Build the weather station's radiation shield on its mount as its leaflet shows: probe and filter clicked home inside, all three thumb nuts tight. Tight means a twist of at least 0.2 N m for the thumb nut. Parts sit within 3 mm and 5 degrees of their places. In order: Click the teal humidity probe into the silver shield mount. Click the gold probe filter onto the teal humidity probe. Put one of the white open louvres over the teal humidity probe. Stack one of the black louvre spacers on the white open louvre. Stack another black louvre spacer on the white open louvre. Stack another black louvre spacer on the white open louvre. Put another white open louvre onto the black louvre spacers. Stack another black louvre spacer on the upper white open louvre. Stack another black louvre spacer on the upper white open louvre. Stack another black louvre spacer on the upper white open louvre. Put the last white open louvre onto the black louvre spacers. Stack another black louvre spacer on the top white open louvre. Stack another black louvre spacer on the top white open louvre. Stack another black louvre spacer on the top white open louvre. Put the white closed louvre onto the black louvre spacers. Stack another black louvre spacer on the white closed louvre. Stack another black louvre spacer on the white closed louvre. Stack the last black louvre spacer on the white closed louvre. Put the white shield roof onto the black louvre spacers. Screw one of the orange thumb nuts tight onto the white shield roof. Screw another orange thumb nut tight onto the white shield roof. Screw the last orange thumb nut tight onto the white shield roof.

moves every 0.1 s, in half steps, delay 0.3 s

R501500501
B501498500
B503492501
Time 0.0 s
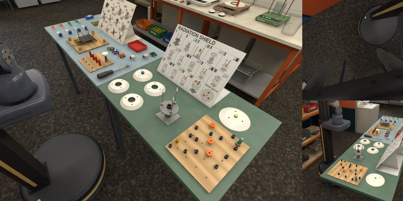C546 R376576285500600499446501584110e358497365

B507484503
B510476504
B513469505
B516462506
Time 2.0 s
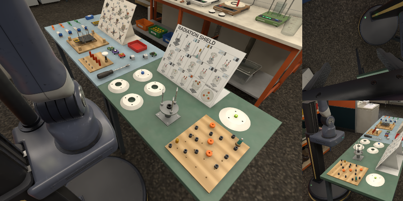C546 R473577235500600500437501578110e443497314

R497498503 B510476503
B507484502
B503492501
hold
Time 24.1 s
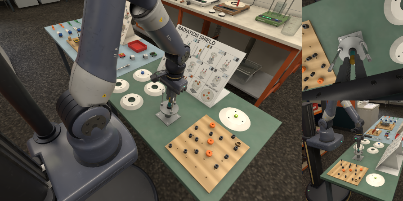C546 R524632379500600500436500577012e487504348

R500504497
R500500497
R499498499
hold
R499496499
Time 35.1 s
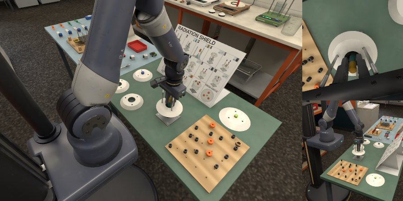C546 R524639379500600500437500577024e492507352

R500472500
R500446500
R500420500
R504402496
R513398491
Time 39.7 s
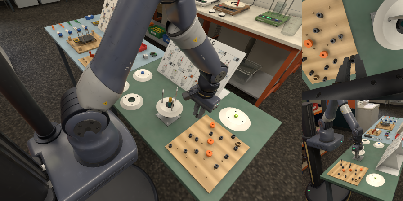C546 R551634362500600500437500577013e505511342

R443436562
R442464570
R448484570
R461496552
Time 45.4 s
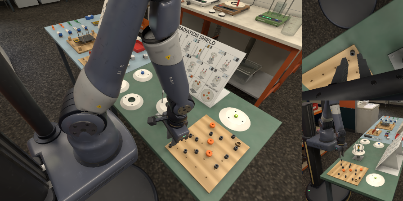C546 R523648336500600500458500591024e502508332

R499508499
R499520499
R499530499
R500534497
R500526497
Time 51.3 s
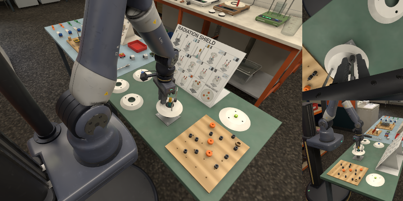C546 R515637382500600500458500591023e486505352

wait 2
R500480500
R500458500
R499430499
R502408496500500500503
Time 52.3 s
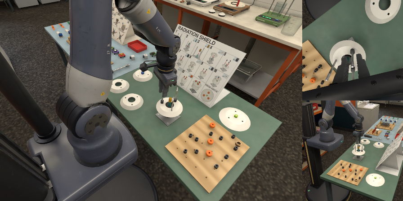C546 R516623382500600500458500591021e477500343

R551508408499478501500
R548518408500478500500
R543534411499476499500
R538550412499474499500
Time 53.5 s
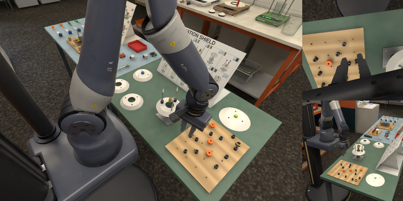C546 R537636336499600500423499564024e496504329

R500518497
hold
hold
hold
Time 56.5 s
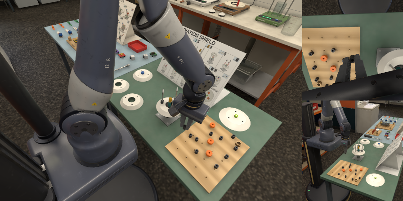C546 R534628344500600499419501558013e487501331

R473462574
R475478567
R483490549
R489498529
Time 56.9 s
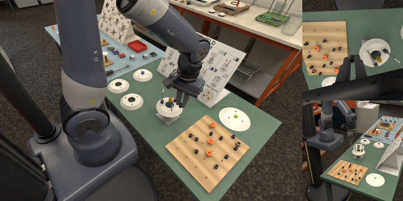C546 R530614358500600499419501558013e475497332

R494500514
hold
hold
hold
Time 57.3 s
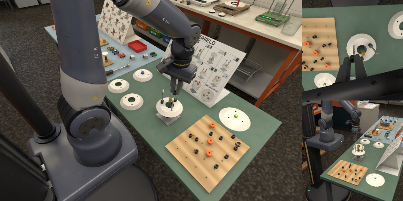C546 R525611370500600500419500558013e473497334

R500514497
R501526499
R501526499
R500522500
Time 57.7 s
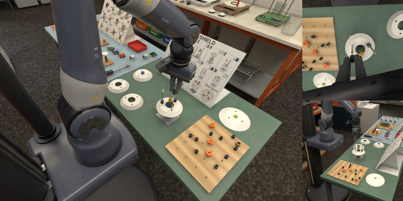C546 R525611370500600500419500558013e473497334

R499526499
R499534499
R499550499
R500562500
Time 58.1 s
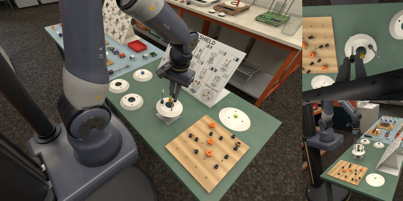C546 R525617370500600500419500558013e476498336

R501564499
R499560499
R499542499
R499526499
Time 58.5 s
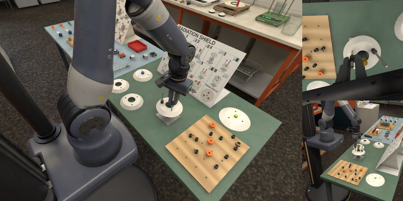C546 R525628370499600500419500558013e484501341

R500512497
hold
R500498500
hold
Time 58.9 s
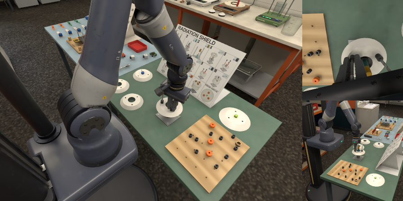C546 R525637370500600500419500558012e491505346

hold
hold
R499500499500500500510
R499500499500500500508
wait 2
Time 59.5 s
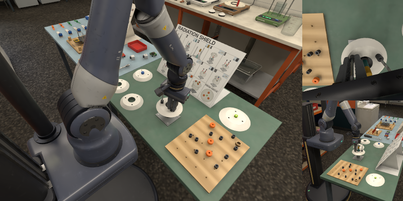C546 R525637370500600500419500558012e491505347

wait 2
R501480499
R501458499
R499430499
R497410500500500500492
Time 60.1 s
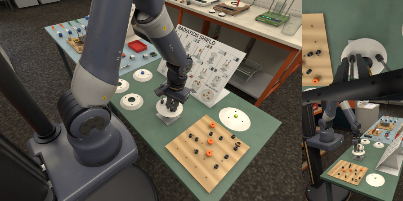C546 R525637370500600500419500558020e491505347

R487406509500502500500
R472418523500504500500
R449446545500508500500
R429484558500510500500
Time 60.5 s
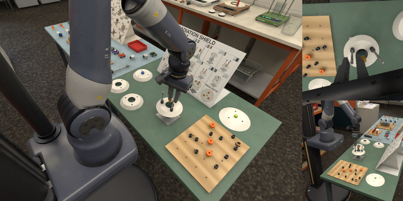C546 R525620370500600500419500558013e481500339

R417506567499512501500
R417516567500512500500
R420530561501512501500
R422546554501512501500
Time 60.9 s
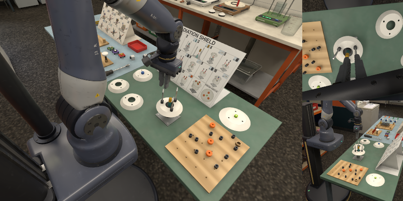C546 R513612381501600500422501563012e470497335

R426560544501514501500
R432570536501514501500
R434578535501512501500
R437580532501512501500
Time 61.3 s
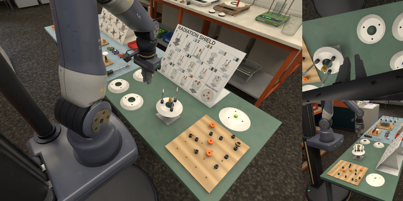C546 R496619394501600499429501570012e468498343

R445578524501510501500
R457572518501508501500
R476556509
R491534503
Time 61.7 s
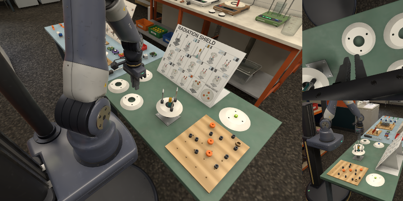C546 R482635401500600499436501576012e469504359

R497516497
hold
hold
hold
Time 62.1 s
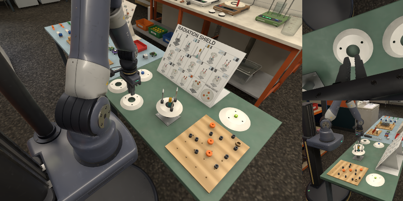C546 R478646404500600500438500578012e469510371

R499514499
R499528499
R499540499
R497544497
R499538499
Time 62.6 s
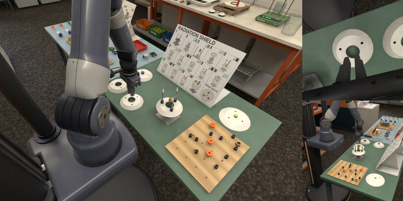C546 R477648403500600500438500578012e469511372

R501524499501502499509
R501510499
R500502497500500500500
hold
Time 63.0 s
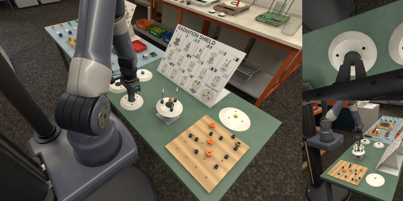C546 R477656404500600500437500578012e471517380

hold
hold
hold
hold
hold
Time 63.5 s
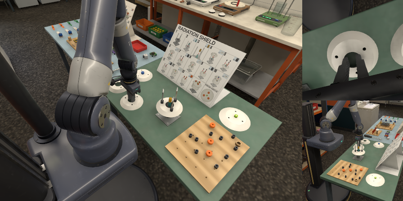C546 R477658404500600500438500578018e471518381

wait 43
R499484499
R501464499
R506438495
R512418492
R523408487
R536406480
R542408477
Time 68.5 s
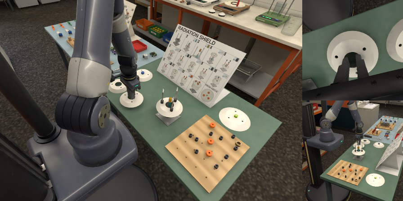C546 R477650403500600500438500578018e470513375

R546408476500498500500
R553418472
R566428465
R579450459
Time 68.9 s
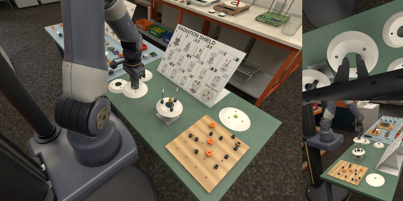C546 R484630400500600500438500578018e468502355

R586472455
R594488451497498500500
R594496451
R586504455
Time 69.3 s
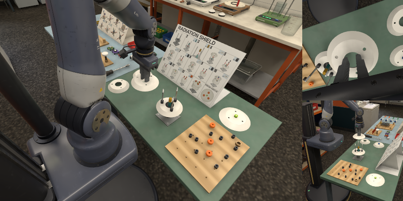C546 R498615393500600501437499578018e467498340

R575508460
R549516473
R523520489
R507516496
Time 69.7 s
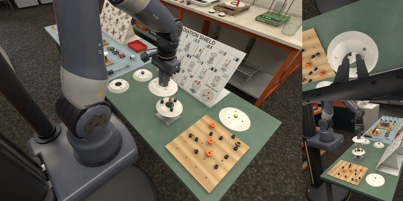C546 R517613382499600500436500577018e473498339

hold
hold
hold
R500506500
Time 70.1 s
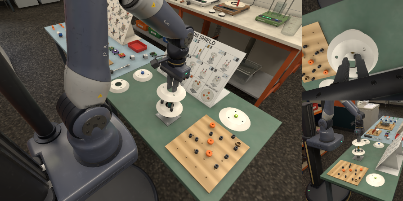C546 R524617379500600499436500577018e478499340

R500514500
R500522500
R499528499
R499538499
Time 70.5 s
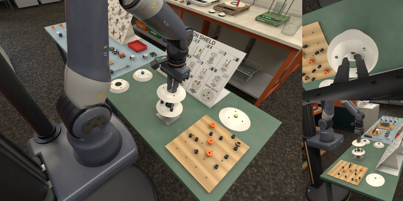C546 R524618379500600499436500577018e478500341

R499546499
R499552499
R500548497
R501540499
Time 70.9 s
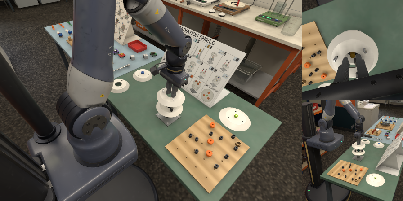C546 R524625379500600499436500577018e482501344

R500526500
R499512499
hold
hold
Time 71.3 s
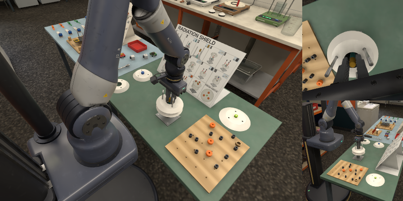C546 R524635379500600499436501577018e489505350

hold
R499500499500500500497
hold
hold
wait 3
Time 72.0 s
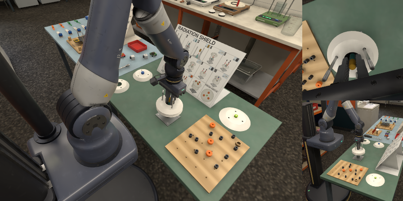C546 R524636379500600499436501577018e490506351

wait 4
R501494499
R501490499
R500490497
R499490499501500499509
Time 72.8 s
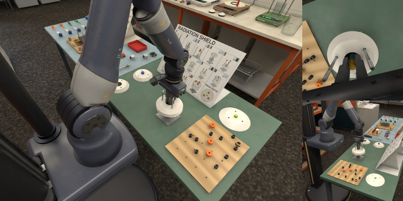C546 R524636379500600499436501577015e490506351

hold
hold
R501500499
R501496499
